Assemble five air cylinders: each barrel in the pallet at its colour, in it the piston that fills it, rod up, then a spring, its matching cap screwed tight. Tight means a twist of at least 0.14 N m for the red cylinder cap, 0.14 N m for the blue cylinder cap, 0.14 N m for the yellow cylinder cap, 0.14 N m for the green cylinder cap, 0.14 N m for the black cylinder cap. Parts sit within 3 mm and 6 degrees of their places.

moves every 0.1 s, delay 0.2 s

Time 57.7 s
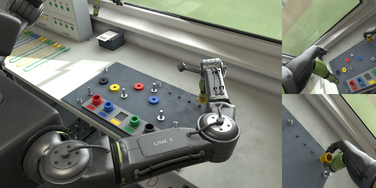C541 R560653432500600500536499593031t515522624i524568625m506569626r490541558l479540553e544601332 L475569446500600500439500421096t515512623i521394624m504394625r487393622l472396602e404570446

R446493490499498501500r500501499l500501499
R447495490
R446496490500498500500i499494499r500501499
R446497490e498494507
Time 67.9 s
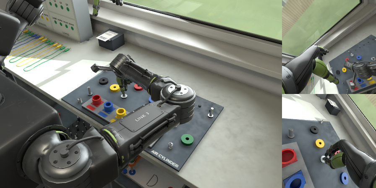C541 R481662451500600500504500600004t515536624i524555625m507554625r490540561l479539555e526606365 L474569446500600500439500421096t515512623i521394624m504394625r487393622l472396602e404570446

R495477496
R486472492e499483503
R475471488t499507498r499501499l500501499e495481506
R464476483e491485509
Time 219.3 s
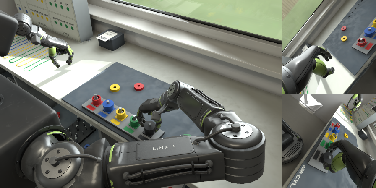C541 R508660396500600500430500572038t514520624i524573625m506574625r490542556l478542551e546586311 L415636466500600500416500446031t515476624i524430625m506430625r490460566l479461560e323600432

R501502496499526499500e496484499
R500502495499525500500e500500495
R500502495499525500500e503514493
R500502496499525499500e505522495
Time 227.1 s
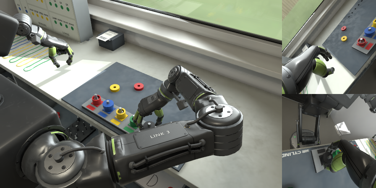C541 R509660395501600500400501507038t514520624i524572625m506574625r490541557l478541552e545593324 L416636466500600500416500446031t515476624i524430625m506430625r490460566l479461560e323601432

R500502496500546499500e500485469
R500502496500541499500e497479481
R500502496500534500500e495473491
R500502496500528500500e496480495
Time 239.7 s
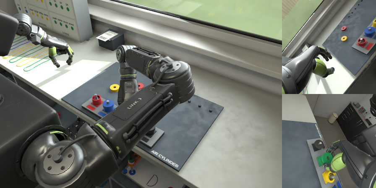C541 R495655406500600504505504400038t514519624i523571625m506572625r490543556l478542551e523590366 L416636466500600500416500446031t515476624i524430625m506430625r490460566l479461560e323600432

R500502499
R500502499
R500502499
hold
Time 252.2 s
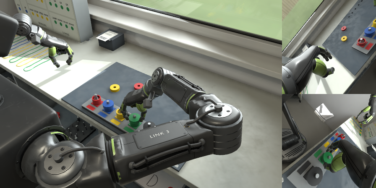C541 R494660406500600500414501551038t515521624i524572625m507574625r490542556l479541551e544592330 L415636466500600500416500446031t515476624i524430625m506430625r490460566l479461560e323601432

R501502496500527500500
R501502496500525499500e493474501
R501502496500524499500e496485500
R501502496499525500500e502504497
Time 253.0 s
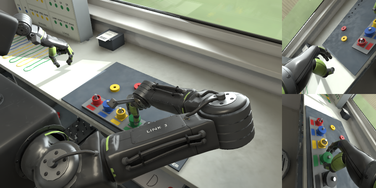C541 R494660406499600500480500598037t516521624i524573625m506574625r490543556l478541551e543583326 L416636466500600500416500446031t515476624i524430625m506430625r490460566l479461560e323600432

R500502498499545499500t500515497i499490498e494511531
R500502498499549499500
R500502498500549499500e483505547
R500502497500546499500
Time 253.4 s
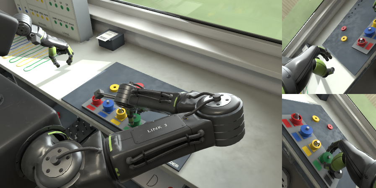C541 R494660406499600500542500591037t517521624i524573625m506574625r490543556l478541551e541588337 L416636466500600500416500446031t515476624i524430625m506430625r490460566l479461560e323600432

R500502497499539499500
R500502497499528499500e485505527
R500501496499517499500
R500501496499508499500
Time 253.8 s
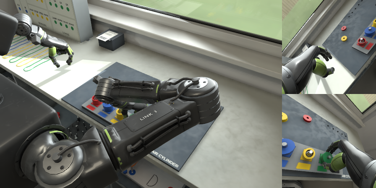C541 R494660406500600501585500553037t516521624i524572625m506573625r490543556l478541551e534590352 L416636466500600500416500446031t515476624i524430625m506430625r490460566l479461560e323600432

R500502497499503500500
hold
Rt499516497
Rt499511498i499494499m500493498
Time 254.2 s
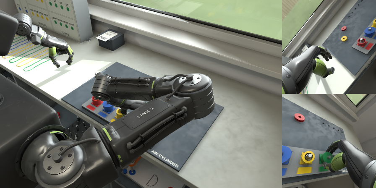C541 R494660406500600501589500546039t516520624i524573625m506574625r490543556l478541551e533590354 L416636466500600500416500446031t515476624i524430625m506430625r490460566l479461560e323600432

R500501497t500503500i500498500m500498500
R500500497t500499500i500501500m500501500
R500499497t500497500i500503500m500503500
R500498497499498500500t500495500i500505500m500505500
R500497497500491500500t499490500i499510500m500510500r500499502l500499504
R500496498500482500500t499493500i499509500m500507500r500498506l500499503
R501495497500471500500i500505500r500498504l501497504
R501495497500462500500r500498506l501499504e517492464
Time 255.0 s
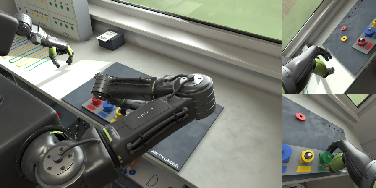C541 R494659406500600500584500555054t516512624i524581625m506582625r490543557l478541553e535589351 L416636466500600500416500446031t515476624i524430625m506430625r490460566l479461560e323600432

R502495497501456501500r500499505l500499504e517492456
R501496497500452501500e517495452
R501497498500453501500l500500502e511495460
R501499498500456501500r500500501e505488471
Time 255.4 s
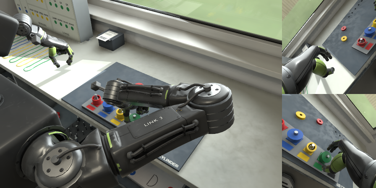C541 R495658405500600499539501592059t515510624i524584625m506584625r490540564l478539558e542586333 L416636466500600500416500446031t515476624i524430625m506430625r490460566l479461560e323600432

R501499499501462501500r500500501
R501499500501469501500
R501498499501473501500
R501498499500473501500
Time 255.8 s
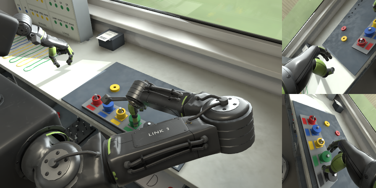C541 R495658405500600499478501598059t515510624i524584625m506584625r490540566l478539559e543582325 L416636466500600500416500446031t515476624i524430625m506430625r490460566l479461560e323600432

R501499500500473500500e504517499
R500499500501472500500e507534498
R500500498501471501500e506541500
R501499499500466501500e502542510
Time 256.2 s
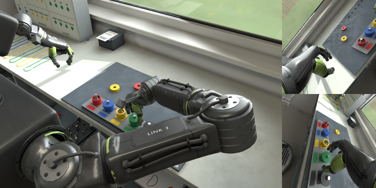C541 R495657405501600499442501581059t515510624i524584625m506584625r490540566l478539559e545588324 L416636466500600500416500446031t515476624i524430625m506430625r490460566l479461560e323600432

R501500499500457500500
R500500499500451501500
R500499500500449501500
R500499501501449500500
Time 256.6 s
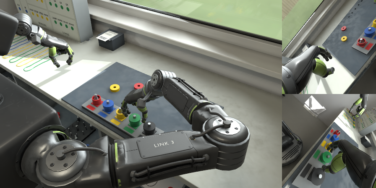C541 R495657405500600500407500537059t515510624i524584625m506584625r490540566l478539559e544602332 L416636466500600500416500446031t515476624i524430625m506430625r490460566l479461560e323600432

R500499500501450500500e481503544
R500499500500450500500e478495544
R500499500500449499500e476492541
R500500500500449499500
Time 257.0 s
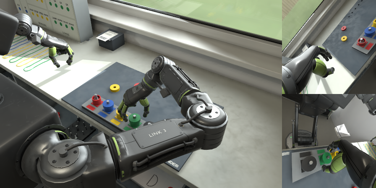C541 R495657406499600500407499463059t515510624i524584625m506584625r490540566l478539559e536603350 L416636466500600500416500446031t515476624i524430625m506430625r490460566l479461560e323600432

R501501500500450499500e475485533 Le501500502
R501502500501453499500e476474529
R501502499501457499500e480477521
R500503498500466499500
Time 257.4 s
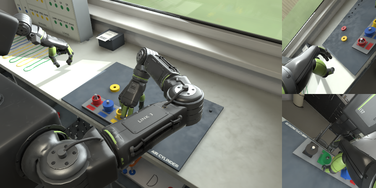C541 R495658406499600500458499409059t515510624i524584625m506584625r490540566l478539559e526597364 L416636466500600500416500446031t515476624i524430625m506430625r490460566l479461560e323600432

R500504499500477499500
R501503499500486500500
hold
R500499499
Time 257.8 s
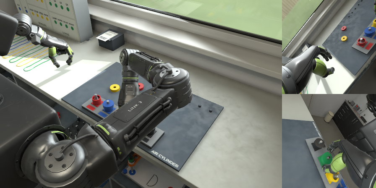C541 R495660406500600500502500400059t515510624i524584625m506584625r490540566l478539559e522595368 L416636466500600500416500446031t515476624i524430625m506430625r490460566l479461560e323600432

hold
hold
Rt500505500i500495500m500495500
hold
Rt500505500i500495500m500495500
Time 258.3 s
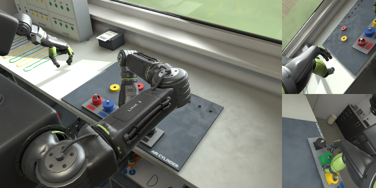C541 R495660406500600499505499400058t515510624i524584625m506584625r490540566l478539559e522595368 L416636466500600500416500446031t515476624i524430625m506430625r490460566l479461560e323600432

Rt499504500i500495500m500495500
Rt499504500i500495500m500495500
Rt500504500i500495500m500495500
Rt500504500i500495500m500495500
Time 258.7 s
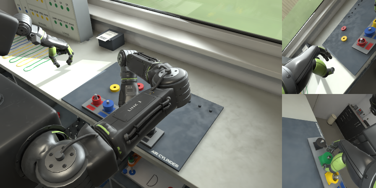C541 R495660406500600499505499400046t515516624i524577625m506577625r490540566l478539559e522595368 L416636466500600500416500446031t515476624i524430625m506430625r490460566l479461560e323600432

Rt500499500i500495500m501500500
R500500499501504500500t500501500i499500500m500499500
R500500499501513500500t501507499i499498500m500496499r500500499
R501501498500524500500t501515498i499495499m500492498r500500497l501500497e506502494
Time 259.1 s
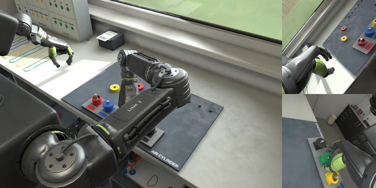C541 R495660406500600500502500400042t515517625i524572626m506575626r490540566l478539559e522595368 L416636466500600500416500446031t515476624i524430625m506430625r490460566l479461560e323600432

R501502497500534499500t502519496i499492498m500490497
R501501497500543499500r500500497
R500501497500550500500t503518496i499492498m500490497r500500497l501501497e521505476
R500502497500554500500
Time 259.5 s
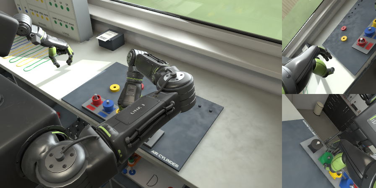C541 R495660406501600500464500407038t514519624i524572625m506573625r490540563l479539557e525596365 L415636466500600500416500446031t515476624i524430625m506430625r490460566l479461560e323601432

R500501497500555500500r500500497e526499461
R500501496500554500500r500500497l500500498
R500501496500555500500e523495454
R500501497500555500500t504518497r500501497l500500498e519492455
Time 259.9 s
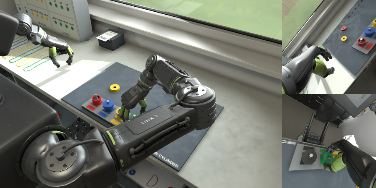C541 R494660406501600500404500471038t514519624i524571625m506573625r490540560l479540554e538597347 L416636466500600500416500446031t515476624i524430625m506430625r490460566l479461560e323600432

R500501497500555499500
R500501497500550500500e509483466
R500501496501541500500r499501499l500501499
R500502497500534499500e498470489
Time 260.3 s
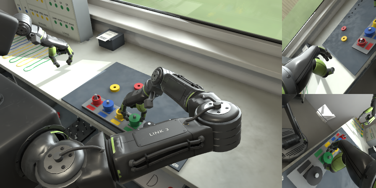C541 R494660406500600499413500549038t514520624i524572625m506574625r491541557l479540552e544591331 L416636466500600500416500446031t515476624i524430625m506430625r490460566l479461560e323600432

R500502497500531499500e491461501
R500501496500527500500t504517497i499491499r500502499l500501499
R501501496500522500500e490472505
R500502496499520500500e496491503
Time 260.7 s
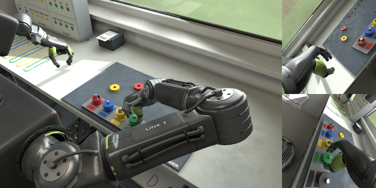C541 R494660406500600500444500583038t515520624i524572625m506574625r490542556l478541551e541577329 L415636466500600500416500446031t515476624i524430625m506430625r490460566l479461560e323600432

R499502496499520499500e504511498
R500502496500521499500e509524494
R500502497500529499500e509531498
R500502497499538499500
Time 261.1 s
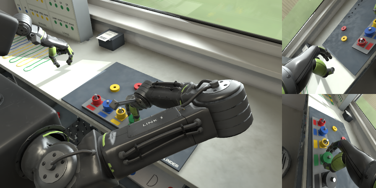C541 R494660406500600500472500596038t515521624i524573626m506574625r490543556l478542550e542579328 L416636466500600500416500446031t515476624i524430625m506430625r490460566l479461560e323600432

R500502498500543499500
R500502498500544499500e492511532
R499501498500542499500
R499501498500537499500
